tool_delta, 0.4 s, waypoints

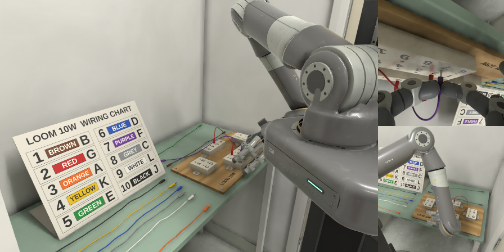R 213 498 934, -73 67 15, -18 2 -98, 1, tips 0 -14 158, 30 94 176, 0 10 161, -30 94 177. Base. Camera 562, 0 38 92, 100 -1 0

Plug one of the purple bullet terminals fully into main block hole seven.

R504501503500500500499t500512493i500502499m500481488r500503498 B500500500
